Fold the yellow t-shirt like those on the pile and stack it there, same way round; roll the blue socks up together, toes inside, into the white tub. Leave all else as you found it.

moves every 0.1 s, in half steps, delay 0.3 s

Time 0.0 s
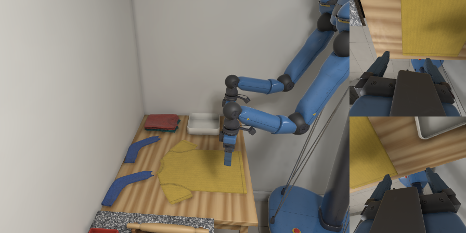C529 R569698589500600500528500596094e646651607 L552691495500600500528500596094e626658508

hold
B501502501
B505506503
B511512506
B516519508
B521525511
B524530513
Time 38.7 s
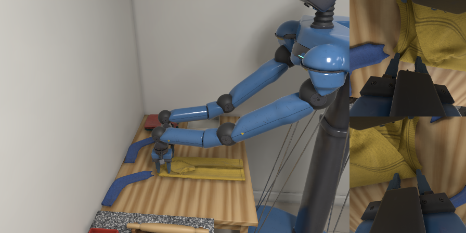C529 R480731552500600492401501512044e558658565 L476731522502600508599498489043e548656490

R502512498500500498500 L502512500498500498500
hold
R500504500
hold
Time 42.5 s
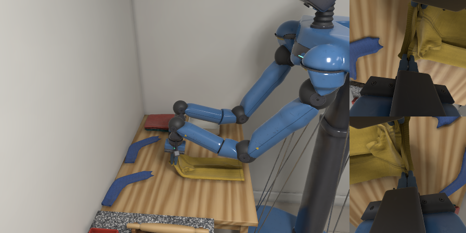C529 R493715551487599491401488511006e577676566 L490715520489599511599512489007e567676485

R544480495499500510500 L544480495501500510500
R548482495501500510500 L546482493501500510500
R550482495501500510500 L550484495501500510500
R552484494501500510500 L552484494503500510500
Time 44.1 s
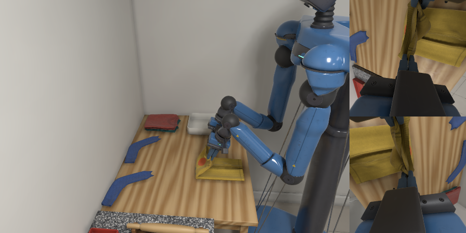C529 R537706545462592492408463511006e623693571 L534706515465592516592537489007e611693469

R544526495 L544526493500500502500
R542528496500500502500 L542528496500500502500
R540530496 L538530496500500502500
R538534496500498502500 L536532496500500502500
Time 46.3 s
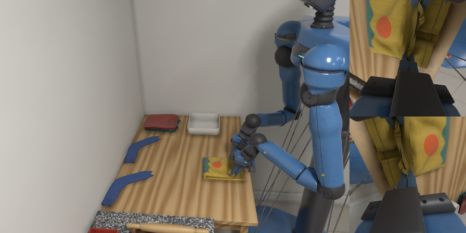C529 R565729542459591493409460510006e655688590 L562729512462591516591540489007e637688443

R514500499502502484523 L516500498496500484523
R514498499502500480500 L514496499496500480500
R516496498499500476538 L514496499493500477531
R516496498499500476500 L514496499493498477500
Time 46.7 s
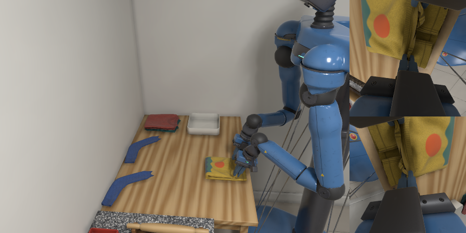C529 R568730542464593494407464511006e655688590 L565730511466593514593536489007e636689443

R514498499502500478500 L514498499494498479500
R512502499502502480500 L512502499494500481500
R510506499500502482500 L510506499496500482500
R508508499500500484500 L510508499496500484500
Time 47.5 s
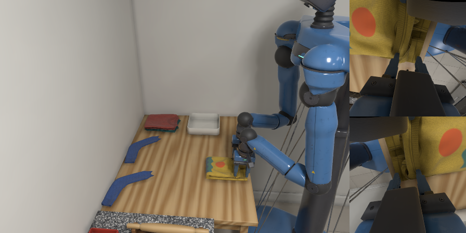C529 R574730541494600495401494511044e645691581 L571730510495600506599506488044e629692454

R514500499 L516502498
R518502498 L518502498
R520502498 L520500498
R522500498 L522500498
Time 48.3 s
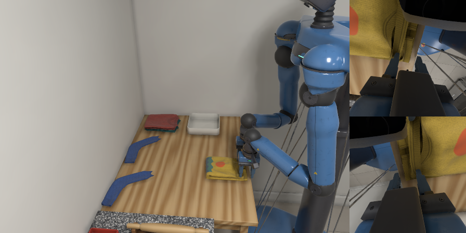C529 R581731540496600496401497511044e648690585 L577731510497600505599504488044e632691449

hold
R500500500
hold
hold
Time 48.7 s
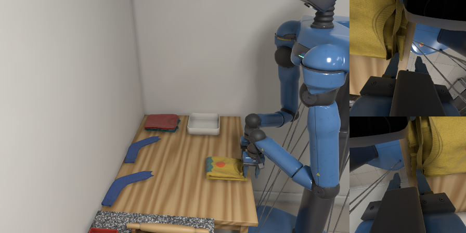C529 R586731539496600496401497511044e651689588 L582731509497600505599504488044e633690446

hold
L498488500500500500505
R498500500 L496480500502500500510
L494480503
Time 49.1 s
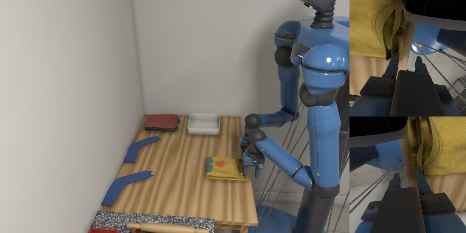C529 R585731539496600496401497511044e651689588 L582731509497600505599503488044e633690446

L490486503502500500512
R498500500 L486494503
R498502500 L480498504500500498504
L476500505
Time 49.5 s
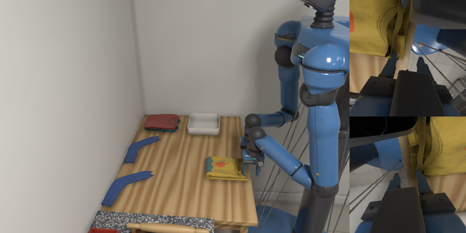C529 R585731539496600496401497511044e651689588 L581728510497600507599503488058e633690447

R498504500 L474500505500500496504
R498506500 L476500505500500496500
R500508500500500498500 L480502502500500496500
R500510500 L486508501499500494500
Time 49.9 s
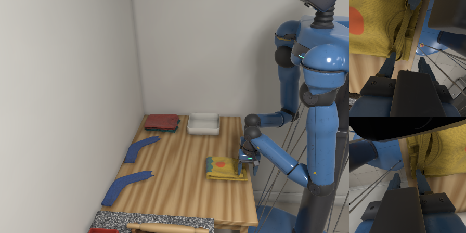C529 R585732540496600496401497511044e651689588 L577728510499600507599502488066e631691451

R500510500 L492516501499500494500
R500506500 L496518500499500494500
R500502500500500498500 L500516500499500494500
R500502500 L506510499
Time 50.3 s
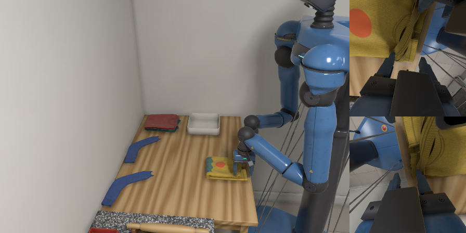C529 R585734540497600496401498511044e651689588 L573729511503600506599498488066e628692455

L512504499
L518500498
L524500497
L528500497
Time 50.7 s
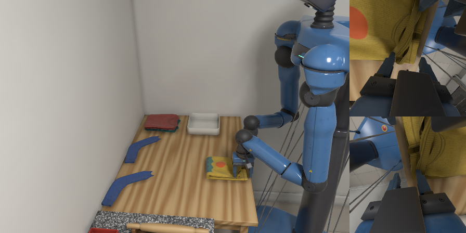C529 R585734540498600495401498512044e651689587 L573732511506600506599495488066e627692456

L528500495
L524500497
L522500498
L520500498
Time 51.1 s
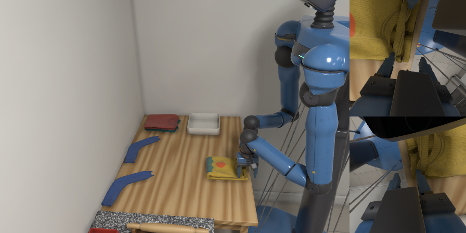C529 R585734540498600495401498512044e651689587 L579732510506600506599495488066e630691453

L520500498
L520500498
L518498498
L518498498
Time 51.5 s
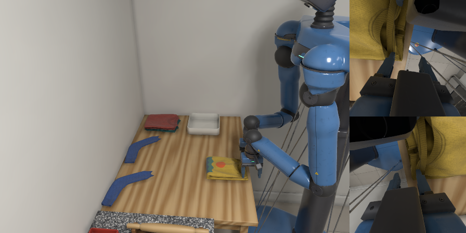C529 R585734540498600495401498512044e651689587 L583732510506600506599495488066e632691449

L518500498
hold
L502500500
hold
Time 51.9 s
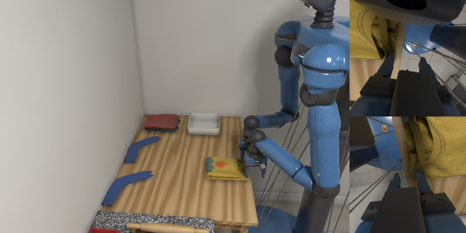C529 R585734540498600495401498512044e651689587 L588732509506600506599495488066e633690446

hold
R502488500498500500500 L498488500501500506500
R502472500498500502503 L496478500501500512496
R500472500498500502500 L498478498501500512500
R500478500498500502504 L498484498501500508494
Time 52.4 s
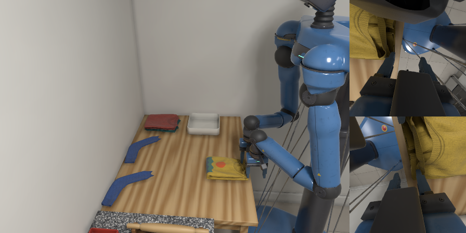C529 R585734540498600495401498512044e651689587 L588731509505600506599495488066e634689445

R498486498498500502500 L494492499501500506500
R494492501498498502506 L490496501500500504500
R490494501 L482498502500500504500
R488496501498500502500 L476498501500500504496
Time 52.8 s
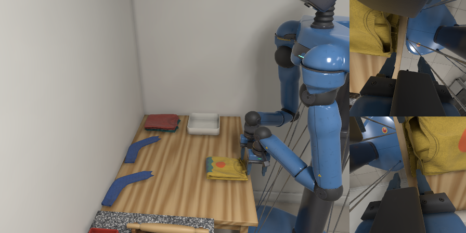C529 R585728540496600494401496512048e651689588 L588727509498600507599503488060e634689442

R486496503 L470498501
R482496504500500502504 L464500504502500502500
R478498504500500502500 L460500504
R480500504500500502500 L460498504
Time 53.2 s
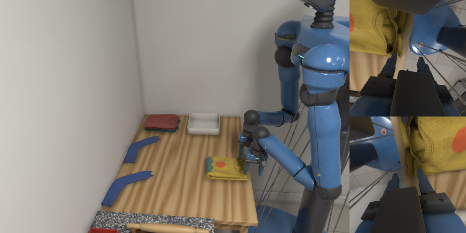C529 R583727540494600492401495511050e651690587 L583727509495600508599506488056e634689443

R488500503 L476498501
L494500499
R500498500 L500500500
hold
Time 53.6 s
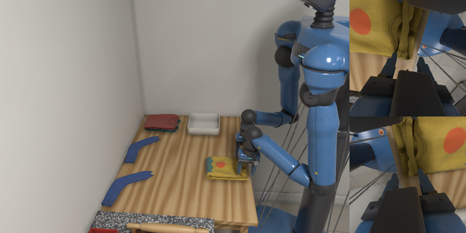C529 R578727541493599492401494511054e649690584 L575727510494599509599507488056e632691450

L500500500502500500500
hold
hold
R500500500
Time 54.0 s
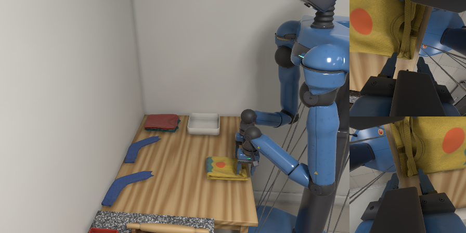C529 R578726541493599493401493511054e649690584 L575727510494599509599507488056e632691450

hold
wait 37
R496502496499500494500 L496502502499500494500
R491506495499500490500 L492506505499500490500
R492514497499500490500 L492512505497500490500
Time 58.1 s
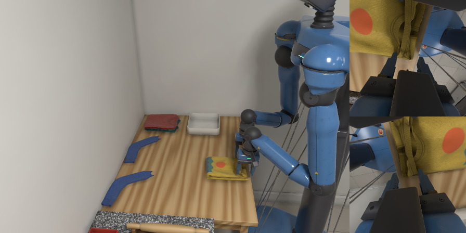C529 R578727541493599493401493511054e649690584 L575727510495599509599507488056e632691450

R494518499501500490500 L496518502495500490500
R500518500501500492500 L498518500497500492500
R500516500502500496500 L500516500498500496497
R504510500 L504510500500500498500
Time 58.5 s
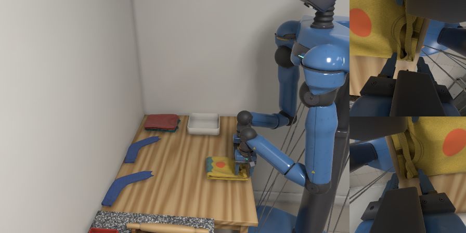C529 R577729540499600492401500511054e646691581 L573729511501600507599500488056e630692454

R508502499500500498497 L506502499
R512500499 L510500499500500500500
R514500499 L516500498500500500497
R518500498 L520500498
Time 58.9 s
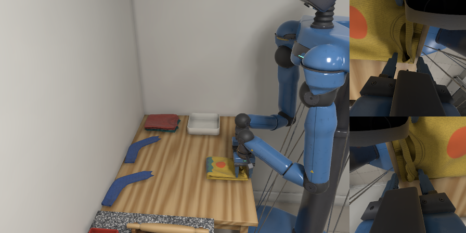C529 R577732540503600493401503511054e644692580 L574732511504600506599496488053e629692455

R520500500500500500497 L520498498
R520500498 L520500498
R518498498500500500497 L520500496500500500495
R518500498 L516500498
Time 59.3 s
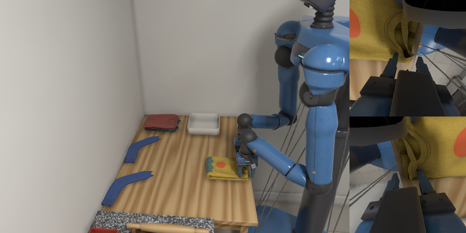C529 R580732540503600493401504511048e646691582 L577732510504600507599496488050e630691453

R516502498500500500497 L514500499500500500497
R514500499 L516502498
R514500499500500500497 L516502498500500500497
R516502498 L514500499
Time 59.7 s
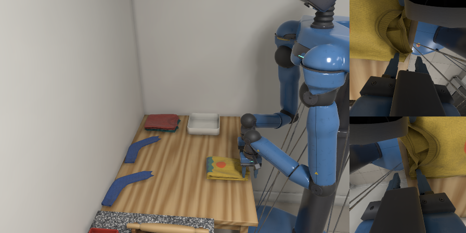C529 R585732539503600493401504511042e649690585 L581732510504600507599497488042e632691450

R516502498500500500497 L514500499500500500497
R514500499 L514502499
R514502499500500500496 L514502499500500498497
R514502499 L514500499
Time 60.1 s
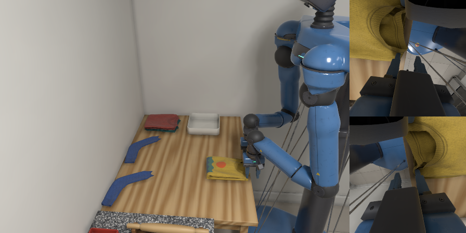C529 R588732539503600493401504511036e651689587 L584732509504600506599497488036e633690447

R512502499500500500497 L512500499500500500497
R512500499 L512502499
R512500499500500500497 L512502499500500500496
R512502499 L512502499
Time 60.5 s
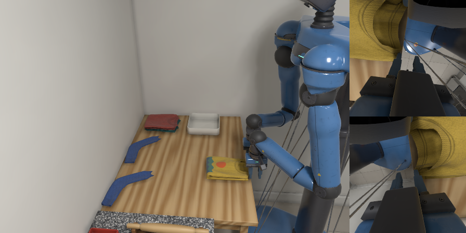C529 R591733539503600493401504511029e652689589 L588732509505600506599496488030e634689445

R510502499 L510502499
R506500499 L506500499
hold
hold
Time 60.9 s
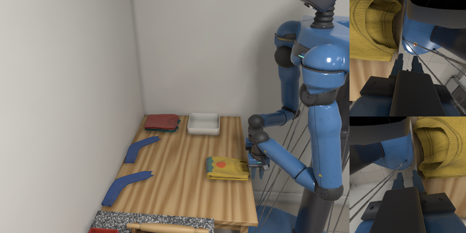C529 R594733538503600493401503511026e653688592 L590733509504600506599496488026e634689442

R498488502500500504504 L500488498500500504504
R496478504501500506508 L498478496501500508508
R496478504501500506500 L496478496501500506500
R494482505501500506511 L494482499500500504511
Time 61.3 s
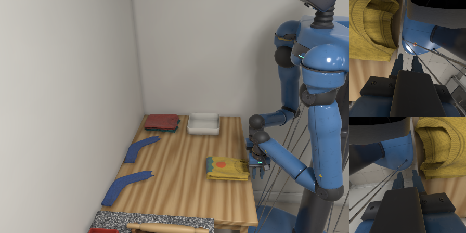C529 R594733538502600493401503511026e653688592 L590733509504600506599497488026e634688442

R488488503 L486488500500500504500
R480494504500500502503 L480494500500500504504
R470496503 L470496503
R462496504500500502500 L460496504500500500503
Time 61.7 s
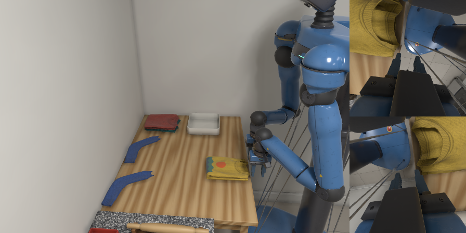C529 R593728539498600494401498511037e654687593 L589728508499600507599501488037e635688441

R456496505 L456496505
R456496505500500502506 L456498507500500502503
R462498504 L462498506
R468500503 L470498503
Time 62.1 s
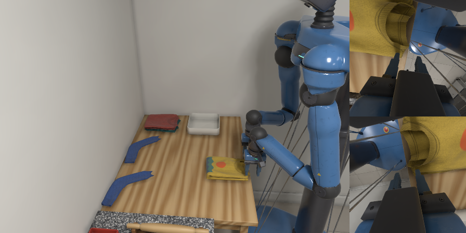C529 R586727540496600494401497511040e652689589 L582727509499600507599502488043e634690446

R476504503500500500500 L478502502
R484508502500500498500 L482508502500500498500
R490510501 L488512501
R492514501500500498500 L492514501
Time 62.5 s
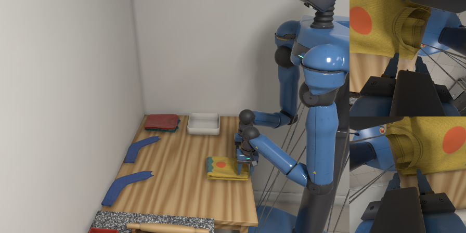C529 R577727541496600493401497511046e647691583 L574727510498600507599503488046e631691452

R496514500 L496514500
R500514500 L500512500
R500514500 L502514500
R500514500 L500516500
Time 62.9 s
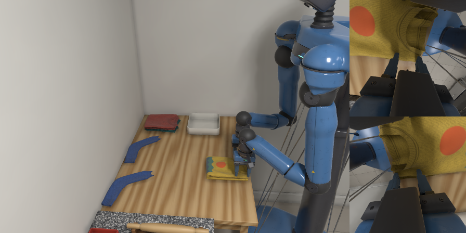C529 R575730542498600493401498511046e645691581 L572730510499600507599502488046e630692454

R500516500 L500516500
R500516500 L500514500
L500510500
L500506500498500498500
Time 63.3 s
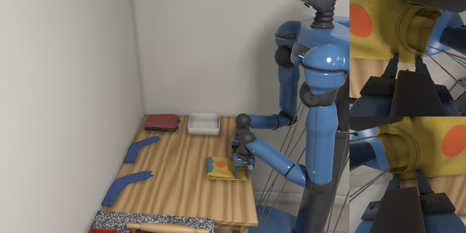C529 R575733542497600493401498511046e646691581 L572733510499600507599502488046e630692453

hold
hold
hold
hold
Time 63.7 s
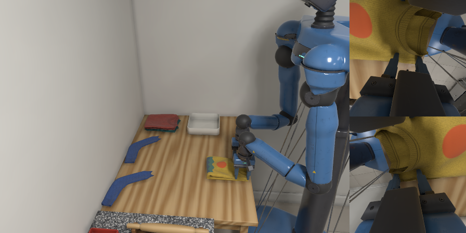C529 R575734541497600493401498511046e646691581 L572734510499600507599502488046e630692453

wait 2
R498506500500500498493 L498506500500500500493
R496506500500500498490 L496506500500500500490
R494504503500500500490 L494506501500500498490
R492504503500502500490 L490506501500500498490
R490504501 L490504499500500500490
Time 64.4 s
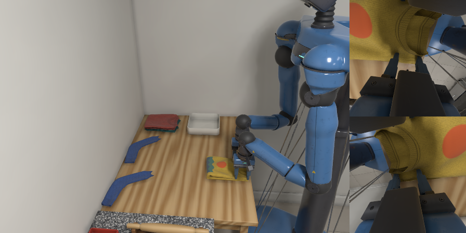C529 R575734541497600493401498511046e646691581 L572734510499600507599502488046e630692454

R492504501502500498490 L492504499500500500490
R492504501502500500490 L492506501500500500490
R492506501500500500490 L492506501500500500490
R490504501500500498490 L492504499500500498492
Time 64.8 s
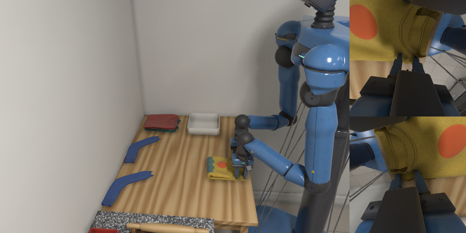C529 R574734542497600493401498512037e645691580 L570734510499600507599502488028e629692455

R490504503500500498491 L490506499498500498491
R492506503500500500491 L492506501498500500494
R496504500500500500494 L496504500500500500495
R498504500500500500495
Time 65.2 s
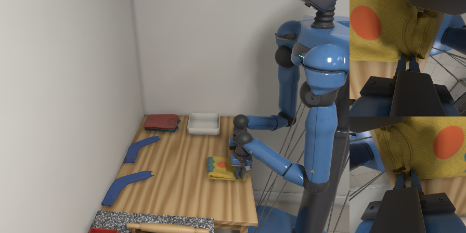C529 R572734542498600493401498511018e644692579 L569734511499600507599502488013e628692456

L498506500
hold
hold
hold
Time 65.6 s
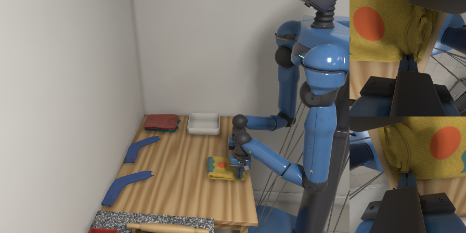C529 R571734542497600493401498511006e643692579 L568734511499600507599501488006e628692456

R500504502502500498510 L498504500500500500510
R502504502502500498513 L500504500500500500513
R504504500500500500500 L504504500
R506502499500500500514 L508504499498500500521
R508502499 L508504499
R510504499500500500508 L508504497500500500507
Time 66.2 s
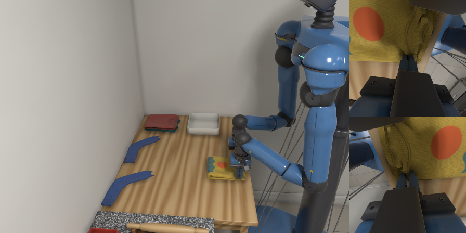C529 R571734542498600493401499511018e643692579 L568734511499600507599501488011e628692456

R510504499 L510504497
R510502501500500500508 L510502499500500500508
R510502501 L510502499
R508502499500502498507 L510502499500500498508
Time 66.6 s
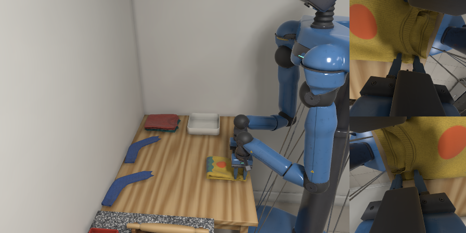C529 R573734542497600493401498511034e645692580 L569734510499600507599502488033e629692455

R508502499 L510504499
R508502499500500500500 L508502499500498500500
R508500499 L506498497500498502500
R506496499500500502507 L506496497500500502506
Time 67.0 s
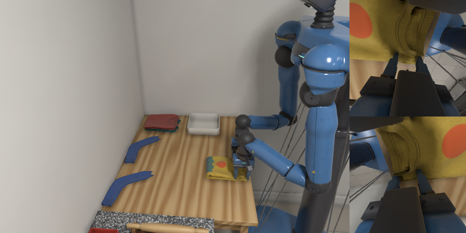C529 R575734542497600493401498512048e646691581 L572734510499600507599502488049e630692454

R506490503503500506500 L506492497498500504500
R505486506503500506505 L504488496499500506505
R505486506503500506500 L503486494499500506500
R505488506503500506500 L503486494499500506500
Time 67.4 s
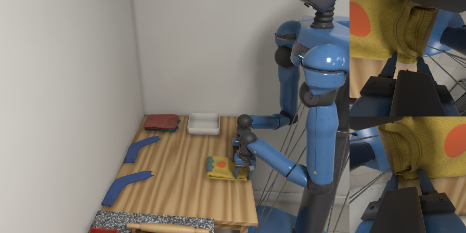C529 R576733542496600494401496511055e647691582 L573733510497600507599504488055e631691452

R504492504503500506500 L504490498499500506500
hold
hold
R500500500
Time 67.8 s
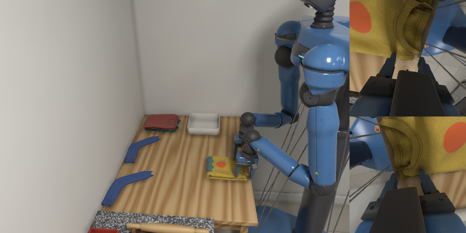C529 R577730543491599496401491511060e650690584 L574730509492600506599508488060e632691450

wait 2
R498508500 L496508500
R496514500 L490516503
R496516500502500500500 L492516503498500500500
R498514500 L498514500
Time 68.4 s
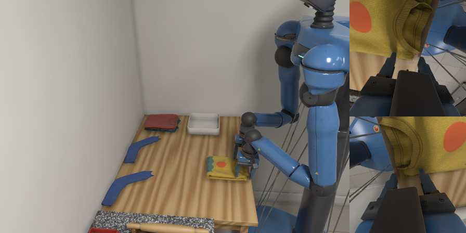C529 R577730543490599496401491511060e650690585 L574730509491599506599509488060e632691449

R500514500 L500514500
R500512500 L500512500
R500508500 L502508500
R500504500
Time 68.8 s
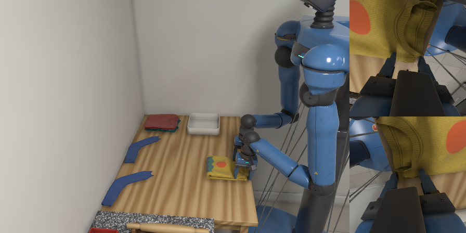C529 R577734543490599497401491511060e650690585 L572734509491600505599509488060e632691450

hold
R500504500500500498496 L500504498500500498497
hold
L500504500500500498497
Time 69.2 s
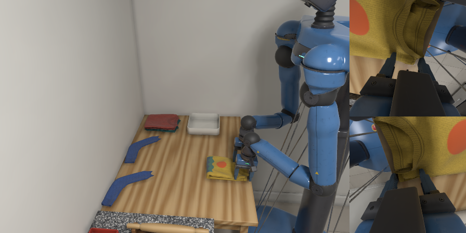C529 R577735543490599497401490511060e650690585 L572735509491599505599510488060e632691450

L500504500500500498497
L500504500500500498497
hold
hold
